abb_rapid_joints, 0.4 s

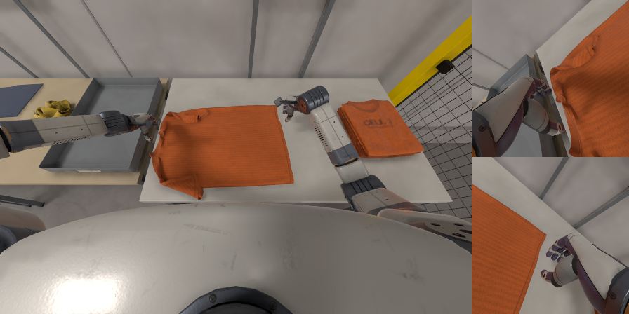R joints 27 27 -25 97 19 -75 26, 612 -232 954, 3 -1 -100, 100 0 3, 30, tips 15 24 124, 21 69 125, 4 70 125, -13 70 121, -27 72 109. L joints 85 66 -123 96 35 -27 72, 554 393 909, 3 0 -100, -100 0 -3, 77, tips 16 0 125, 21 -92 126, 4 -93 125, -12 -95 122, -28 -95 107. Torso joints 821. Base. Head 0 63. Camera 112 0 1512, 45 0 -89, 0 -100 0
T_ROB_R: MoveAbsJ [26.6,27.3,-24.8,97.1,18.9,-74.8,26.3], vmax, fine, tool0;
T_ROB_R: g_MoveTo 30.5;
T_ROB_R: Set_thumb [15.1,24.1,124.5];
T_ROB_R: Set_index [21.1,69.2,125.1];
T_ROB_R: Set_middle [4.1,69.8,125.2];
T_ROB_R: Set_ring [-12.5,69.6,121.5];
T_ROB_R: Set_little [-27.4,71.7,109.5];
T_ROB_L: MoveAbsJ [84.6,66.1,-122.9,96.1,34.7,-27.5,71.6], vmax, fine, tool0;
T_ROB_L: g_MoveTo 77.5;
T_ROB_L: Set_thumb [15.5,-0.4,124.8];
T_ROB_L: Set_index [20.7,-92.3,126.0];
T_ROB_L: Set_middle [4.1,-93.4,125.1];
T_ROB_L: Set_ring [-12.2,-95.1,121.8];
T_ROB_L: Set_little [-28.1,-95.1,106.7];
Set_torso [821.1];
Set_base [0.0,0.0,0.0];
Set_head [0.1,63.1];

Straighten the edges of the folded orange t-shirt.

T_ROB_R: MoveAbsJ [31.6,24.1,-26.0,89.0,18.6,-72.5,24.5], vmax, fine, tool0;
T_ROB_R: g_MoveTo 30.7;
T_ROB_R: Set_thumb [15.2,24.1,124.5];
T_ROB_R: Set_index [21.0,69.3,125.1];
T_ROB_R: Set_middle [3.7,70.3,125.8];
T_ROB_R: Set_ring [-12.5,69.2,121.6];
T_ROB_R: Set_little [-28.0,71.6,109.5];
T_ROB_L: MoveAbsJ [86.6,61.0,-121.8,94.8,39.4,-31.0,70.5], vmax, fine, tool0;
T_ROB_L: g_MoveTo 48.4;
T_ROB_L: Set_thumb [15.4,-14.4,124.1];
T_ROB_L: Set_index [20.6,-80.7,125.3];
T_ROB_L: Set_middle [4.1,-78.6,125.2];
T_ROB_L: Set_ring [-12.2,-81.5,121.9];
T_ROB_L: Set_little [-27.6,-84.2,108.9];
Set_base [0.0,0.1,0.0];
Set_head [0.0,62.9];
